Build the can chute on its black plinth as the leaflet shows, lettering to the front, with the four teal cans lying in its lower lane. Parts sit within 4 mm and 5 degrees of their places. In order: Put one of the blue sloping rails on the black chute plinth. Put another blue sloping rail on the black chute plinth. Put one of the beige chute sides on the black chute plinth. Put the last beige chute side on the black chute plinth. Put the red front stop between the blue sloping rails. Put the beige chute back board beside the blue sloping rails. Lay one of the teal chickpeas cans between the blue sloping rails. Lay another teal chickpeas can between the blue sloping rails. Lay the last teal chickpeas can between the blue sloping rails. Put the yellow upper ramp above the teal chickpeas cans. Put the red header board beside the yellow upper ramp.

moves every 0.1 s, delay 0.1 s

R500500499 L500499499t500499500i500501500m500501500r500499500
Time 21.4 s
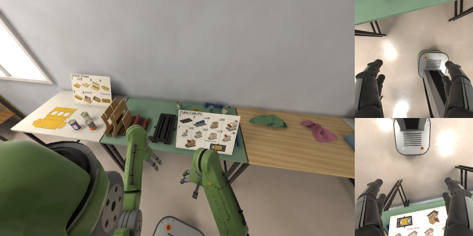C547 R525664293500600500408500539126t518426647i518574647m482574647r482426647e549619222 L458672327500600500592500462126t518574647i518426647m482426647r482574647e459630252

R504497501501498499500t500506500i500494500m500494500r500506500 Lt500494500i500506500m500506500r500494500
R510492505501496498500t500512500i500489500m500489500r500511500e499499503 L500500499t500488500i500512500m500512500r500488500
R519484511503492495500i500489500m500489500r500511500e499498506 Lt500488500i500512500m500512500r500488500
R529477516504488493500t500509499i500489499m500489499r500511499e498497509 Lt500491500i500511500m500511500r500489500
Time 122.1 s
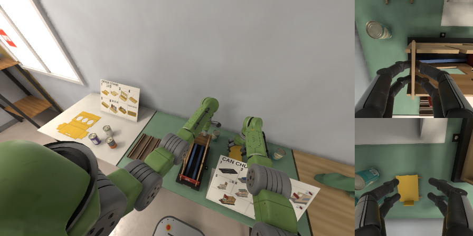C547 R596684349500600500407500537061t518461647i518539647m482539647r482461647e571608277 L543670371500600500461500408000t519506646i518490646m482491646r482507646e497608308

hold
hold
hold
R501491498502500499500 Lt500489495i500520490m500519491r500481490
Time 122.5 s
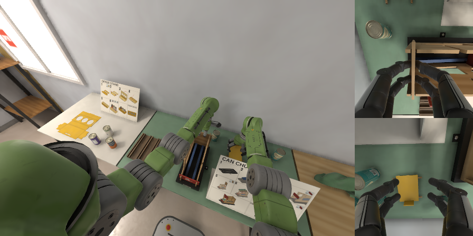C547 R596684349500600500407500537061t518461647i518539647m482539647r482461647e571608277 L543670372500600500461500408000t519506646i518491646m482491646r482507646e498608309

R504482496504500499500 Lt500496498i500507497m500507497r500493497
R508468494506500497500 L499500498t500501500i500499500m500499500r500501500
R512457492508500496500 L499499498t500501500i500499500r500501500
R514449491510500495500 L499494498t500501500i500498500m500498500r500501500
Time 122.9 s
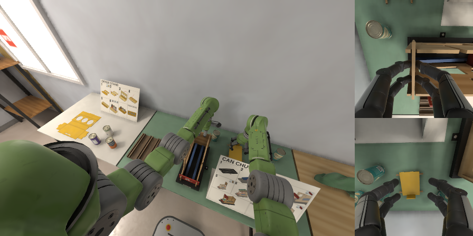C547 R600672347504600508407501537061t518461647i518539647m482539647r482461647e569609269 L543670371499600500461500408004t519508646i518489646m482489646r482509647e498608309

R514447491510500495500 L499487499t500499500i500501500m500501500r500499500
R514446491510500495500 L498474499t500503500i500498500m500497500r500502500
R514447491510500495500 L495465499t500511500i500491500m500491500r500510500
R514447491510500495500 L489460501t500518500i500484500m500485500r500517499
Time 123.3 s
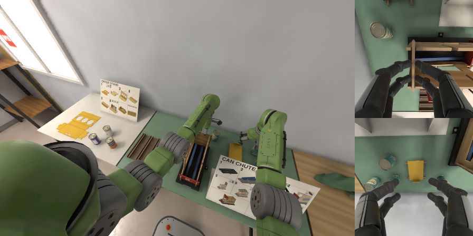C547 R606651344512597524407502538061t518461647i518539647m482539647r482461647e568608260 L543661371500600500461500408010t519512646i518486646m482486646r482511647e497605309

R514448491509500495500 L484460503t500519500i500481500m500482500r500520500e494486504
R513453492508500496500 L482465504t500518500i500481500m500481500r500520500e494489507
R510461494507500497500e502494498 L483472503t500517500i500481500m500481500r500519500e494489505
R507472496505500497500e502494497 L487482502499500500500t500513500m500486500r500515500e497493503
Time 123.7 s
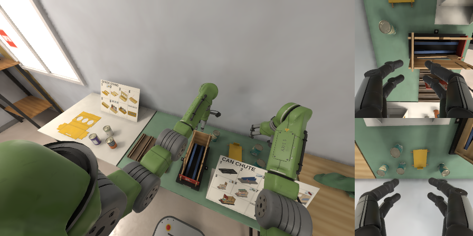C547 R612632342517592535407503538061t518461647i518539647m482539647r482461647e569605256 L536648373500600500461500408054t519535647i518465647m482465647r482534647e495602310

R504483497503500498500 L492488501i500492500r500509500
R502492498 L496494500
Lm500499500
hold
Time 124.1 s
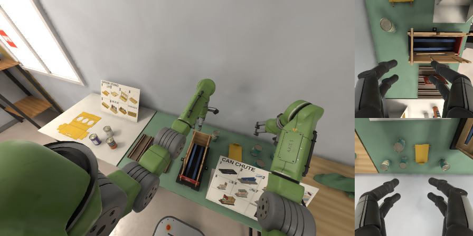C547 R613628341519591538407503538061t518461647i518539647m482539647r482461647e569605255 L534646374500600500461500408070t519543646i518457647m482457647r482542647e494601310

hold
hold
hold
R498499499
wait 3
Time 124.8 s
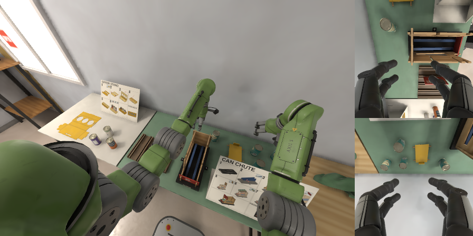C547 R613628341519591538407503538061t518461647i518539647m482539647r482461647e569605255 L534646374500600500461499408070t519543646i518457647m482457647r482542647e494601310

hold
R500499499501502499500
R502500500501503497500
R505502500501505495500
R507503501502506493500
R509503501503508490500 L499499499
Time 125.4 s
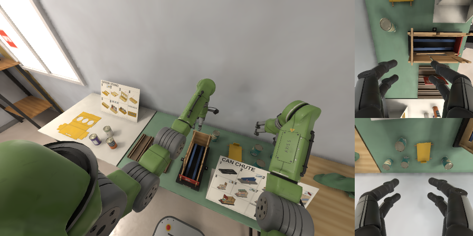C547 R615629341525589538410507543062t518461647i518539647m482539647r482461647e568607255 L534646374500600500461500408070t519543646i518457647m482457647r482542647e494601310

R511502502504510488500
R511499502506511486500
R511496503508512484500
R510492502511512482500
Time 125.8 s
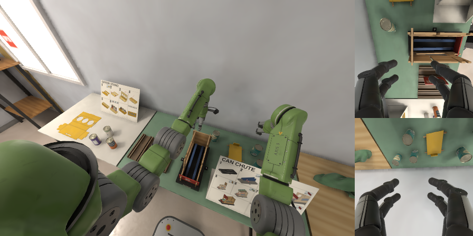C547 R620629342546580538419519556062t518461647i518539647m482539647r482461647e564612253 L534646374500600500461499408070t519543646i518457647m482457647r482542647e494601310

R508487502513512480500
R505481503516510478500e487524492 Le501498502
R502474504519507476500
R501467504519503474500
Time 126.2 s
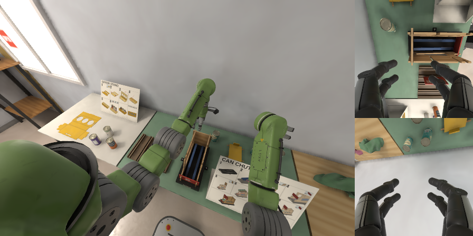C547 R625621344572555542436528572062t518461647i518539647m482539647r482461647e559620249 L535645374500600500461500408070t519543646i518457647m482457647r482542647e494599310

R501462505518499473500
R503462507514496473500
R504462510510492473500e499508492
R503464512506490473500e502504493
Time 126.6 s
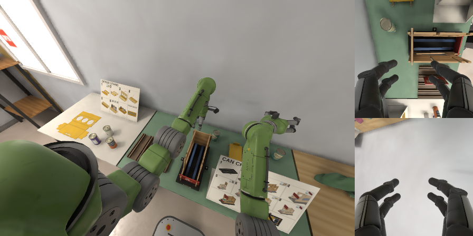C547 R626605348584515552446533577062t518461647i518539647m482539647r482461647e557626245 L535644374500600500461500408070t519543646i518457647m482457647r482542647e494599310

R499467513504488473500e503504494
R494471514503487473500e504506495
R487476516501485473500e504505495
R480483517499483473500e504504495
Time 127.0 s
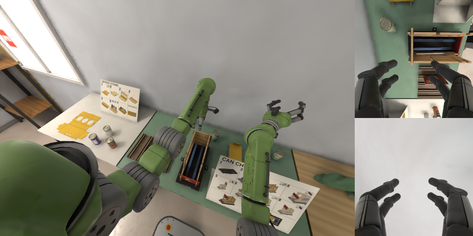C547 R625591354573482566449549570062t518461647i518539647m482539647r482461647e558627242 L535645374500600500461500408070t519543646i518457647m482457647r482542647e494599310

R474490516497481473500
R469498515495480474500
R465504515492480474500
R463507516490480471500
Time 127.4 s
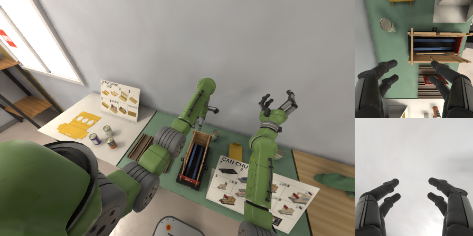C547 R613588362543465583455571553062t518461647i518539647m482539647r482461647e559629240 L535645374500600500461500408070t519543646i518457647m482457647r482542647e494599310

R463508517488481466500e508498505
R466507517486484461500e511496512
R470510516484486456500e513493516
R477516514483487454500
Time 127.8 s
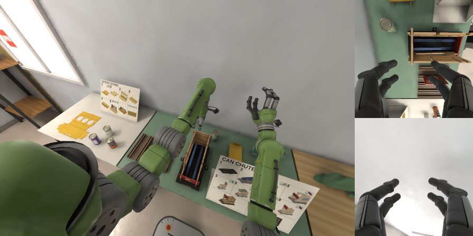C547 R597592370505471595487595530062t518461647i518539647m482539647r482461647e562628243 L535645374500600500461500408070t519543646i518457647m482457647r482542647e494599310

R485524510482488454500
R494530505481488455500
R503535499479488457500
R511537493478489459500
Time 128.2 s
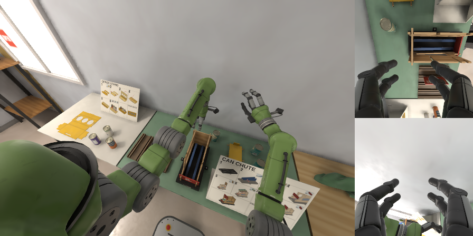C547 R590604374479503598545589507062t518461647i518539647m482539647r482461647e568623249 L535645374500600500461500408070t519543646i518457647m482457647r482542647e494599310

R517537487478489462500
R521535481477490466500
R522530476477491470500e512487511
R523523473478493474500e509489510
